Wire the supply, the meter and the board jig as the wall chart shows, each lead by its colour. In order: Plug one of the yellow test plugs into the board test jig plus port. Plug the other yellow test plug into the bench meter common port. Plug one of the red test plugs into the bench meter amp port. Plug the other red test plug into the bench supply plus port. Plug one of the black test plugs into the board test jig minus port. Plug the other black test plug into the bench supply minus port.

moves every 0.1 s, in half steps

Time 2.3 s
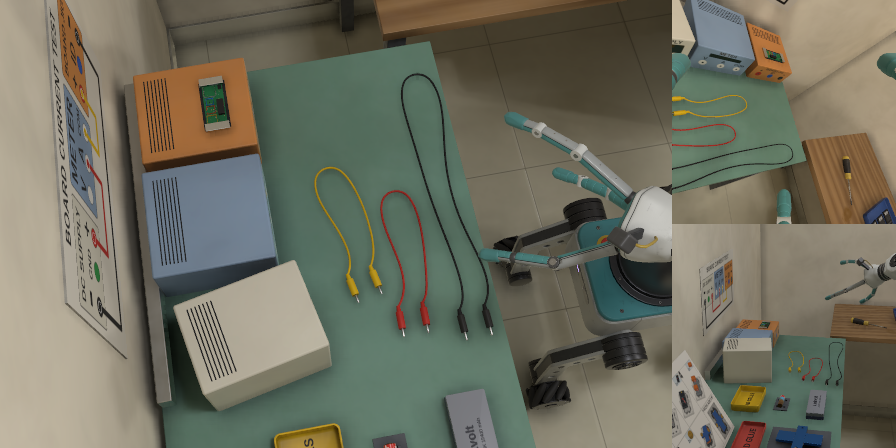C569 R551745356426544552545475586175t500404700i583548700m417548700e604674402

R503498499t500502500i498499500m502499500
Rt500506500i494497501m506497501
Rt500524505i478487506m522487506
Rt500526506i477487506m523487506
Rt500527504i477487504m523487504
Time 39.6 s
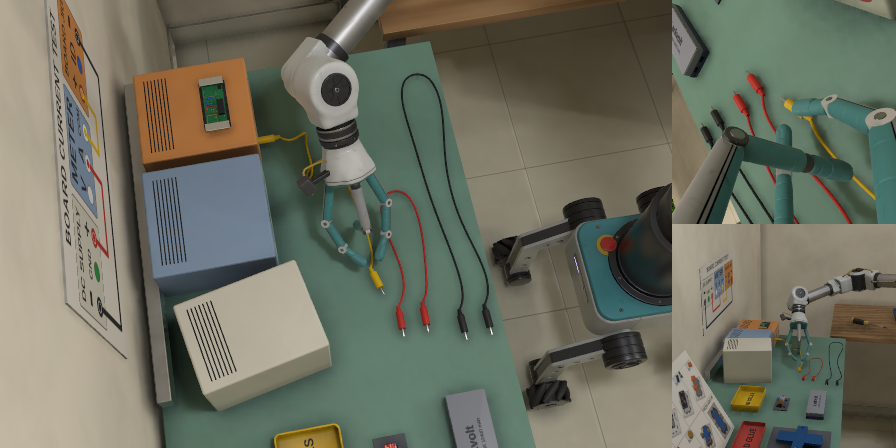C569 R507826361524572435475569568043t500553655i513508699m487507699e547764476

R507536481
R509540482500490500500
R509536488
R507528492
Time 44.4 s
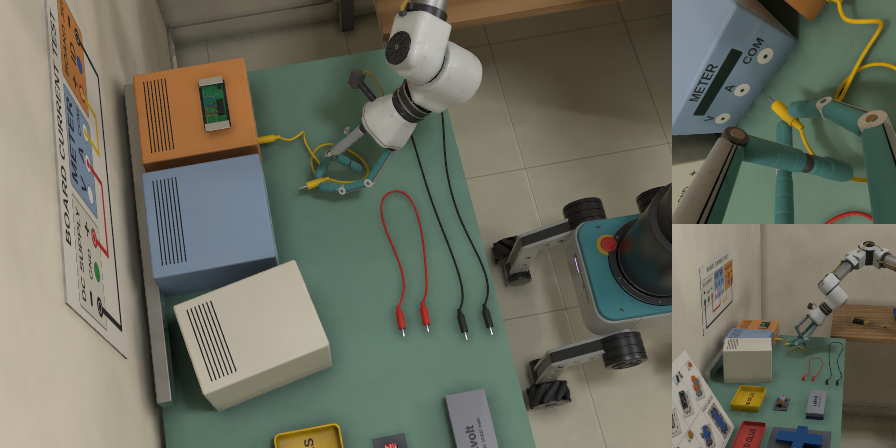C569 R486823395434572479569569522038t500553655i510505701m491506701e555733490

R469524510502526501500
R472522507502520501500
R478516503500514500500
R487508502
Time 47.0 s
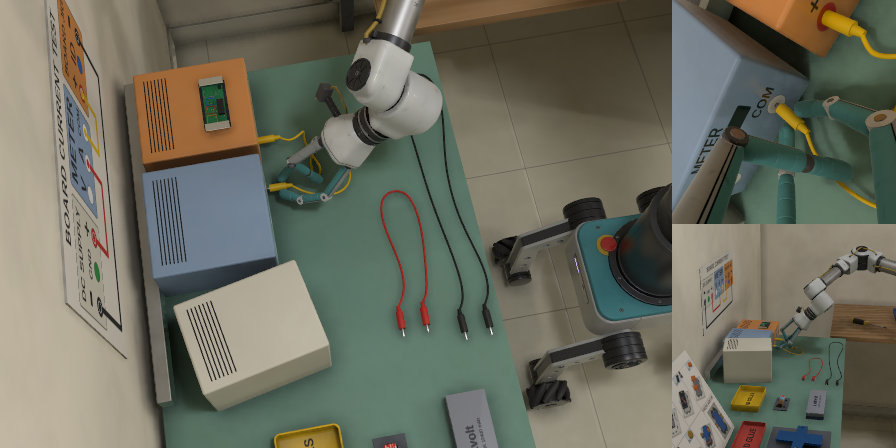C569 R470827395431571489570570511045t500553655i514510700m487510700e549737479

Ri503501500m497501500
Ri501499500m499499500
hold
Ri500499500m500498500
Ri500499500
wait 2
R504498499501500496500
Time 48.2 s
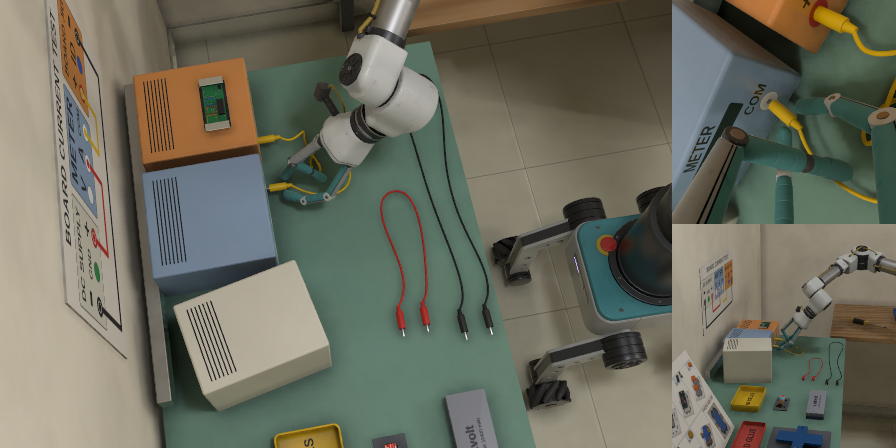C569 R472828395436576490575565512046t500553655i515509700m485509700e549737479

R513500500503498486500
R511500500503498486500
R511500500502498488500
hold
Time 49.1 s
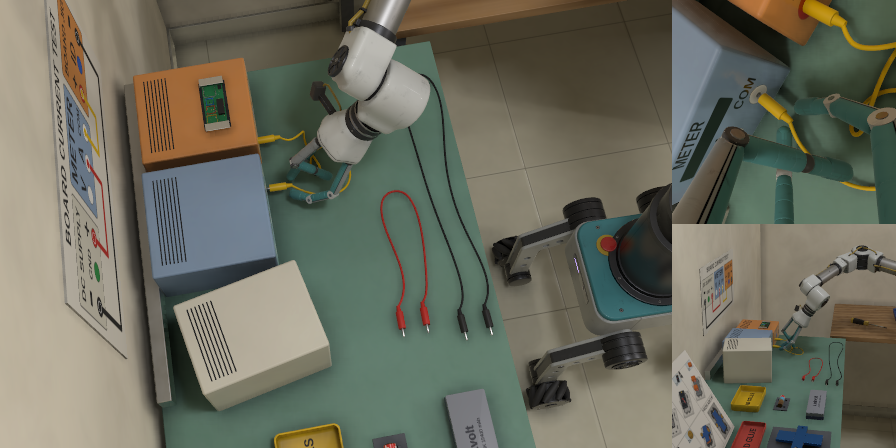C569 R474829396442581490580559514041t500553655i512507700m488507699e549737479

Ri491494498
Ri491495498m508496498
Ri487493496m512494496
Ri485493495m515493495
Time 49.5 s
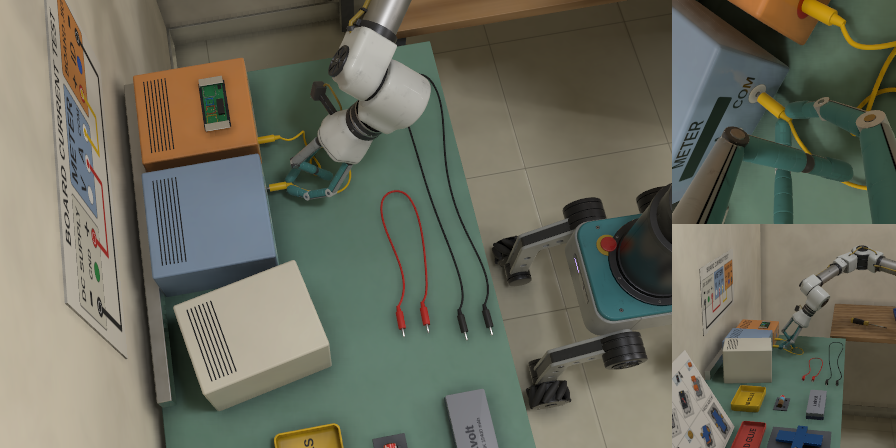C569 R474829396442581490580558514034t500553655i508503700m492503699e549737479

Ri483493493m517493493
Ri482495493m518495493
Ri481496493m519496493
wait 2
R494494498
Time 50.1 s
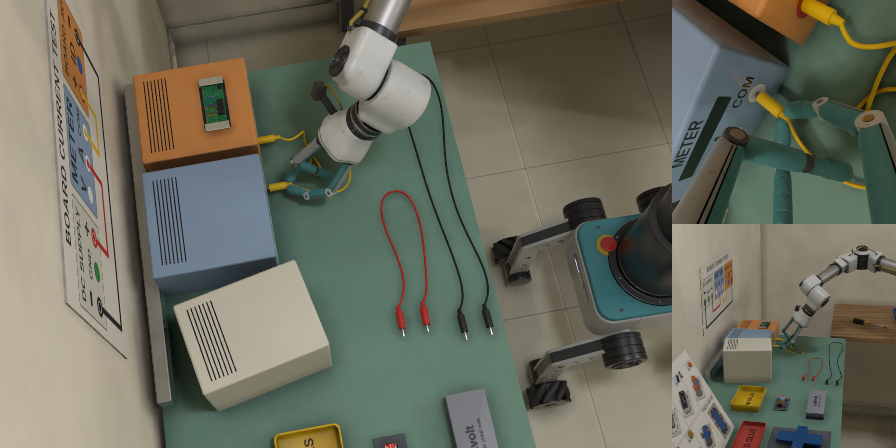C569 R474829396442581490580558514033t500553655i507502699m493502699e549737479

R491492497
R487492495
R485492495
R482494496
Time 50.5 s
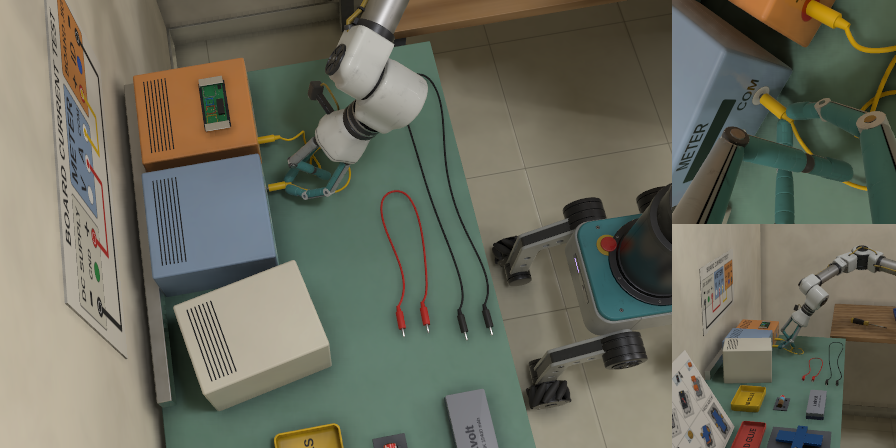C569 R473828396443581491580558514034t500553655i507505700m493505700e549737478

R481492495
R479492494i494495497m505495497e497498490
R481494495i490491495m508491496
Ri487488493m512488493
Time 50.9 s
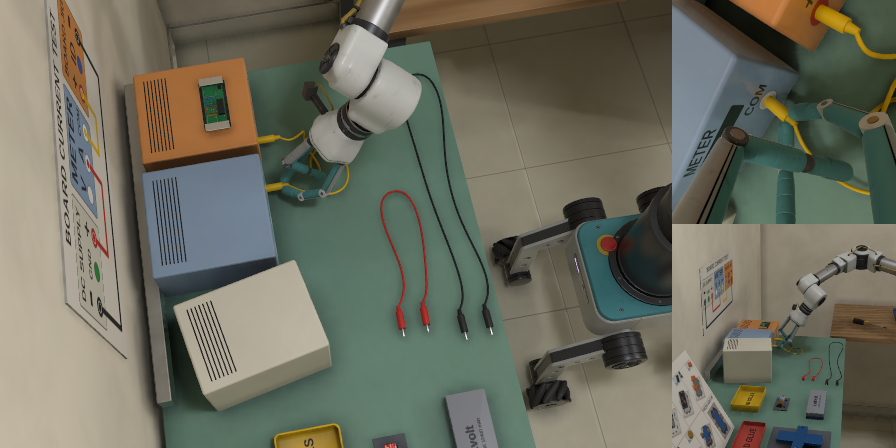C569 R471828395443582490580558514037t500553655i508507700m492507700e548736477

Ri487485493m513485493
R488494498i488484493m512484493
Ri489483493m511483493
hold
hold
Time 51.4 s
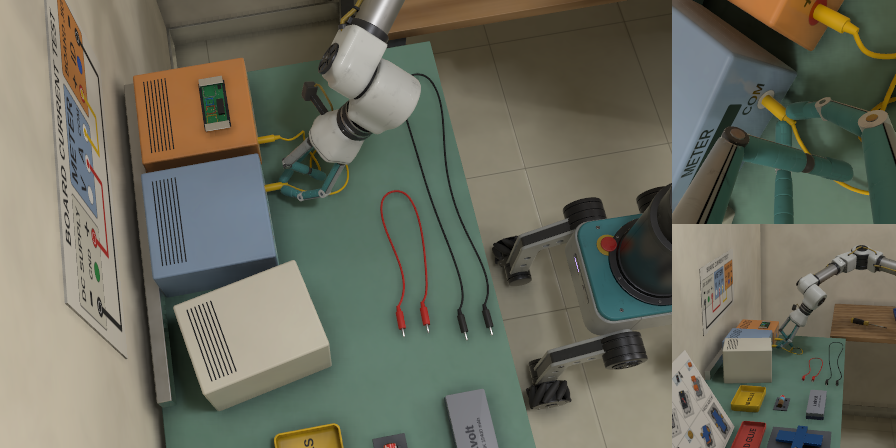C569 R471828395443582491580558515035t500553655i508504699m492504698e548736477

R496492499
R504494501
R510496502
R513496500
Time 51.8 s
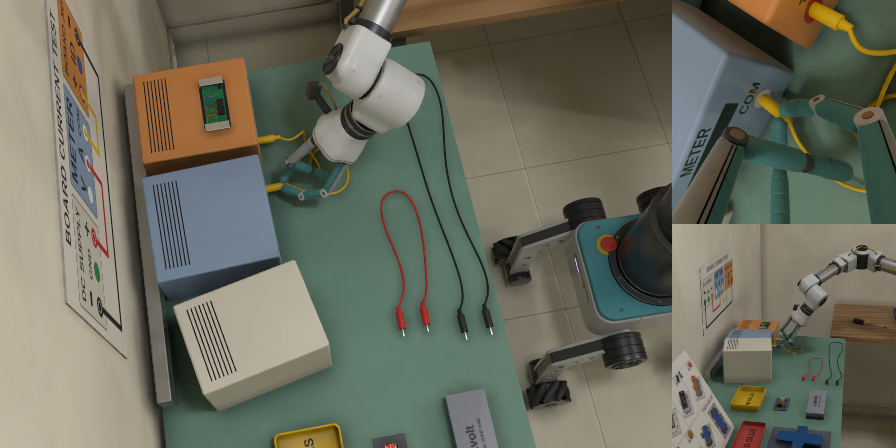C569 R473828396443581490580558514033t500553655i507497697m492498698e549736478

R509496499i490492495
R504496499i491497497m511492495
Ri493500498m509493495
Ri495499498m508493495
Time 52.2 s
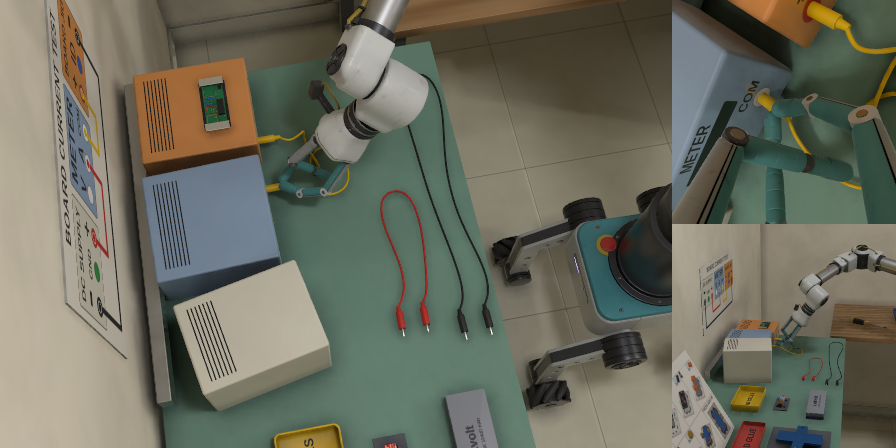C569 R473828396442581490580559514036t500553655i504492695m495490695e549736479

hold
hold
Ri495499499
Rm503501500
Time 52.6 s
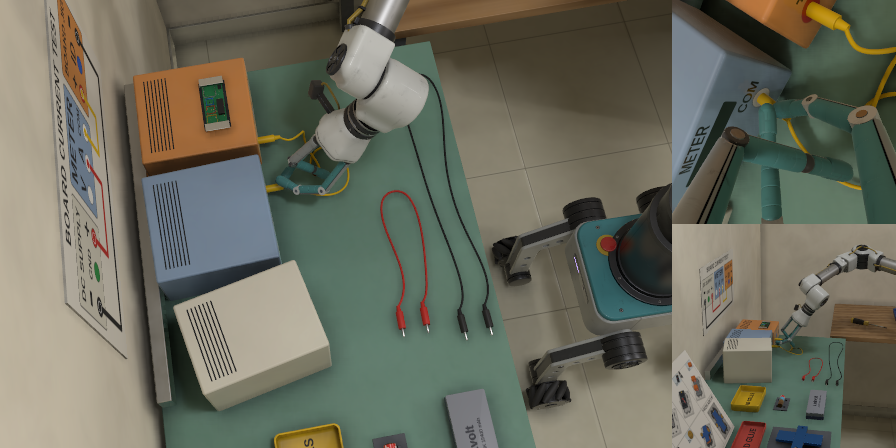C569 R473828396442581490580559514040t500553655i504492695m502483690e549736479

Ri508518504m491520508
Ri508520505
R501498498i508519504m490518506
Ri506505501m488516505
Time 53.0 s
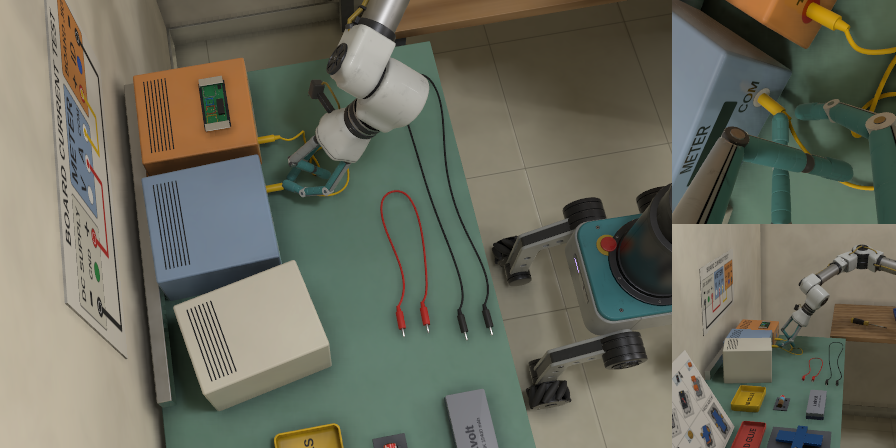C569 R473828396442581490580559514037t500553655i512514700m497498696e549736479

Ri503497500m489518506
Ri501494499m489520505
Rm489520505
hold
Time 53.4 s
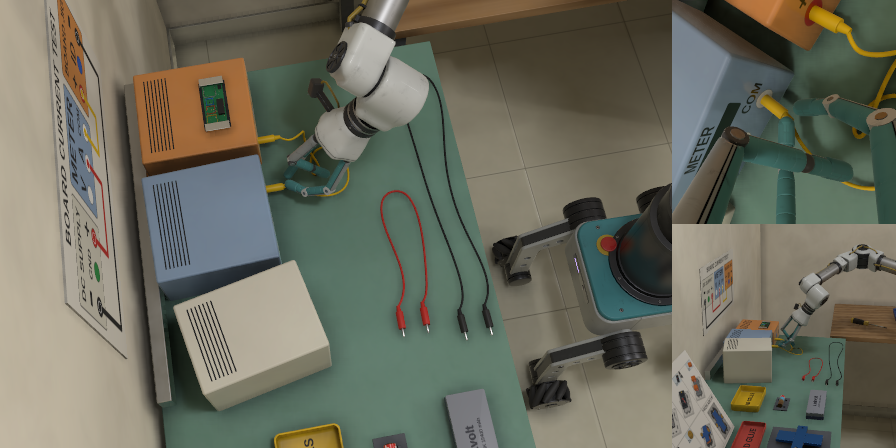C569 R473827396442581490579559514038t500553655i514508700m497505696e549736479

Rm487516505
Rm486513505
Rm484511505
Rm483509505
Rm482507505
Rm482506505
Rm485506503
Rm489506501
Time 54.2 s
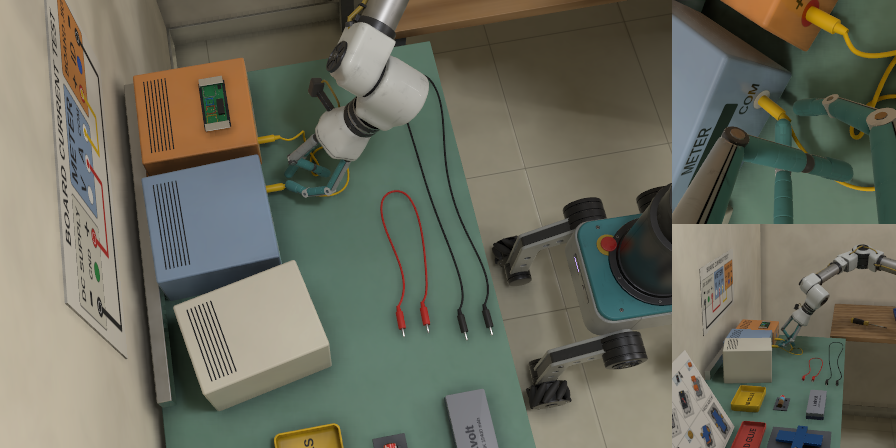C569 R473827396442581490580559514041t500553655i514508700m489504697e549736479

Rm491507500
Rm501501500
Rm503499502
Rm505498502
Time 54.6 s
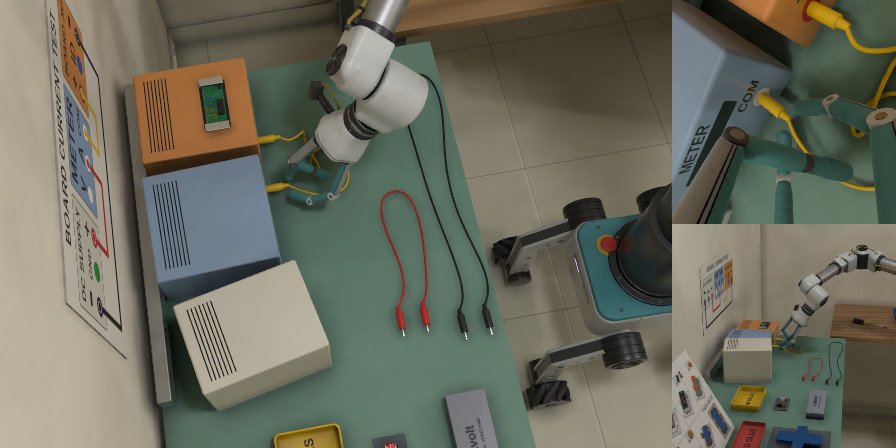C569 R473828396442581490580559514046t500553655i514508700m483510698e549736478

hold
Rm502499501
hold
hold
R506486500500496500500
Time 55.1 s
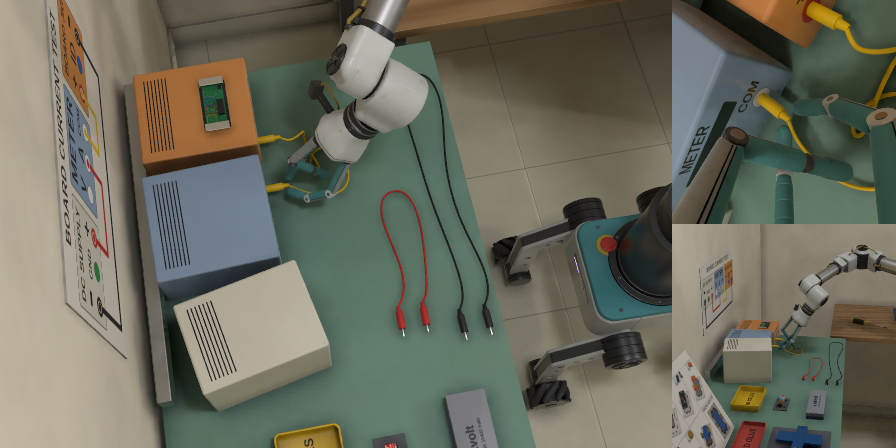C569 R473828396442581490580559514044t500553655i514508700m487508700e549736479

R512474502500490500500
R519460500499482502500
R527456497499474502500
R534458487499466502500
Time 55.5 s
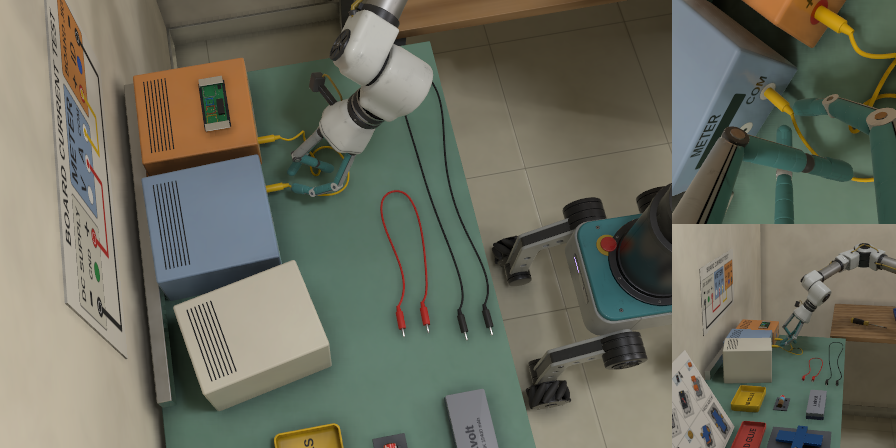C569 R475823396443581485578559521044t500553655i514508700m487508700e551734483

R540466476499458502500
R546478468499454504500
R548488460497452503500e514510531
R551496459497452503500
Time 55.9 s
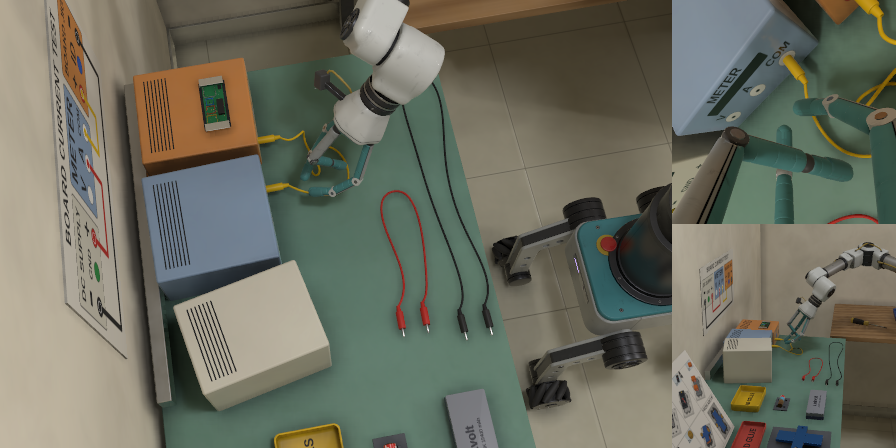C569 R483819390447580471570560539044t500553655i514508700m487508700e554734490

R550498456497452503500
R550500454497452503500
R549500454497452503500
R549500454497452503500
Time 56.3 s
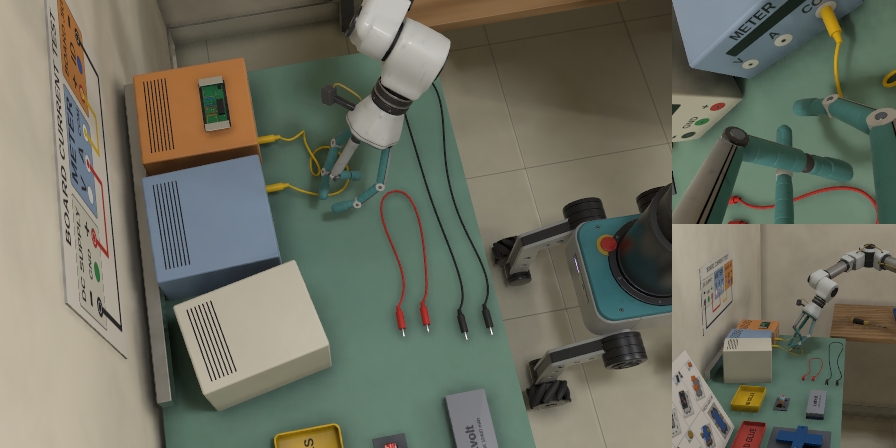C569 R491819382456578456555562555044t500553655i514508700m487508700e555737493

R549502454497452503500
R549500454495452502500
R549500454495452502500
R547500453495452502500e497542503
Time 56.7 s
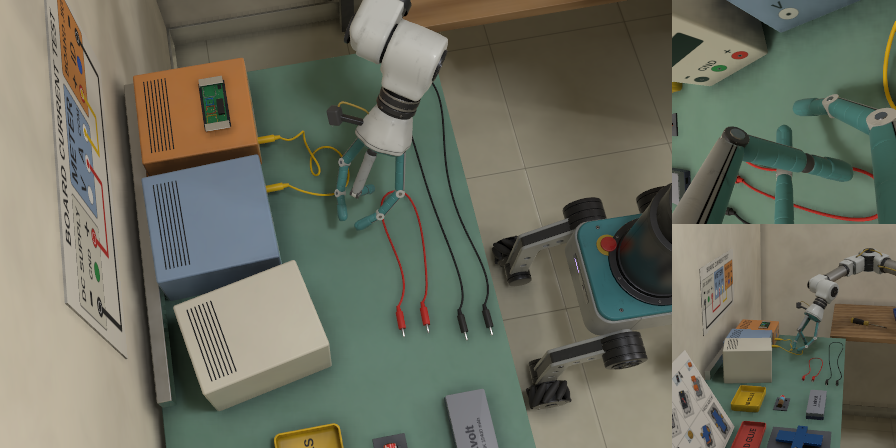C569 R500819374469577444538564567044t500553655i514508700m487508700e555743494

R547498453495452502500
R547500451493452502500
R547500451493452502500
R543502452493452502500
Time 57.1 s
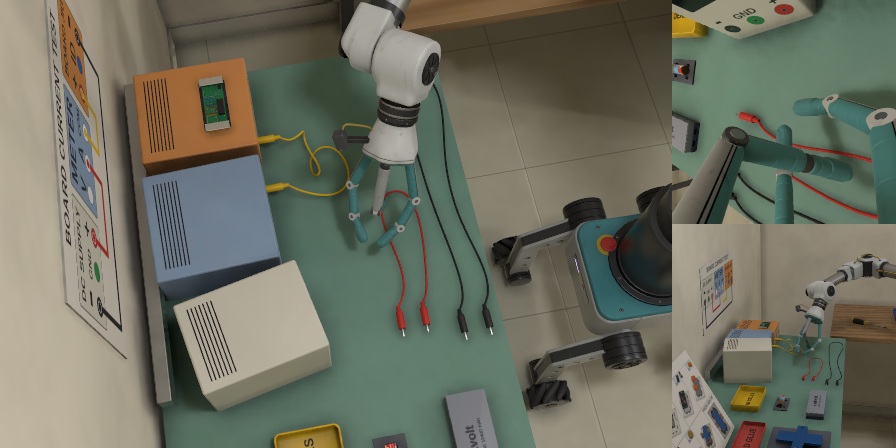C569 R508819366484575436518566573044t500553655i514508700m487508700e554750493

R539504450495454502500
R531510450496458501500
R525514449497462501500
R513518452497470501500
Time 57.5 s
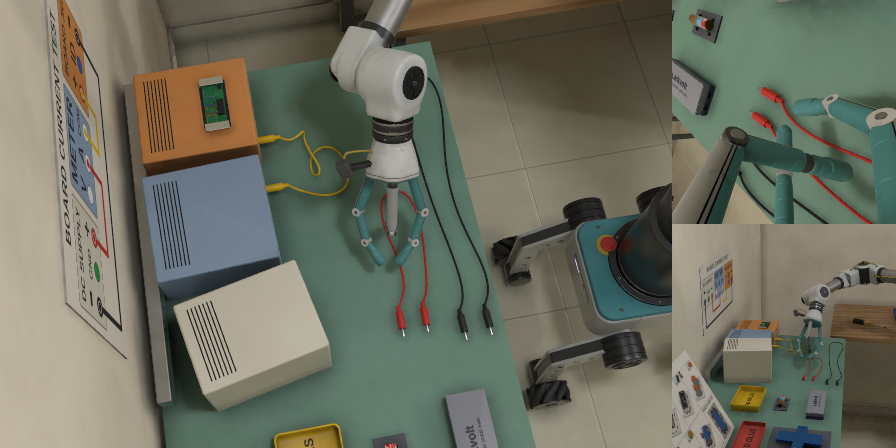C569 R514821358499573432501568573044t500553655i514508700m487508700e551758487

R506520455498476499500
R501520462500482500500
R498516471500486500500
R500510481
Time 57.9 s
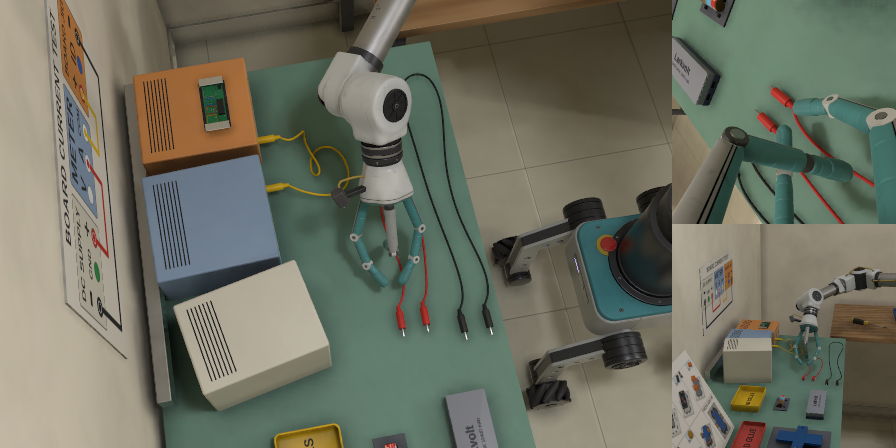C569 R515825351509573432490568572044t500553655i514508700m487508700e548763480

hold
hold
hold
R503504491
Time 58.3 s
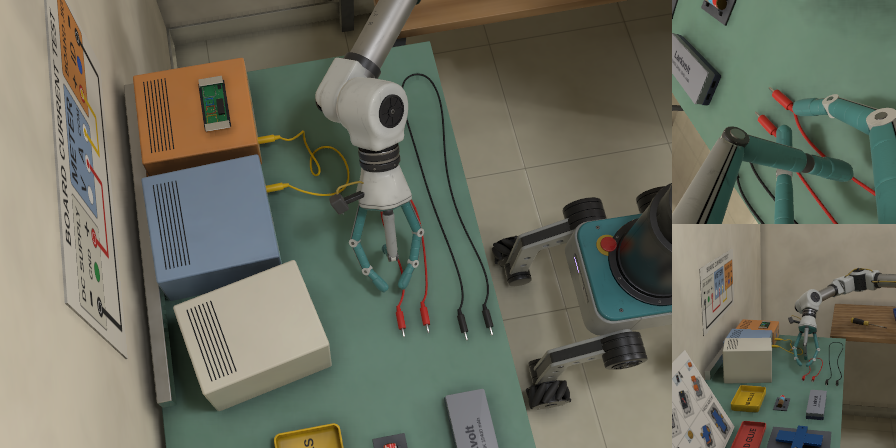C569 R515825350510573432489569572044t500553655i514508700m487508700e548764478

R507512481
R512522468
R514530461
R514532461
